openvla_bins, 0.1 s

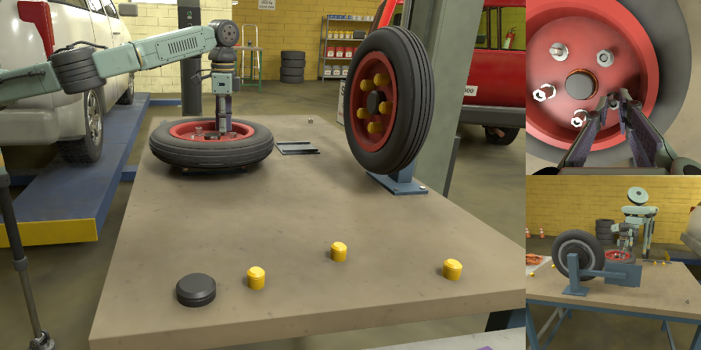R -112 -139 1089, -3 94 35, -1 -35 94, 16. Base. Camera 357, 3 -93 -35

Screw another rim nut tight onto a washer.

128 128 128 127 146 135 1 128 128 128
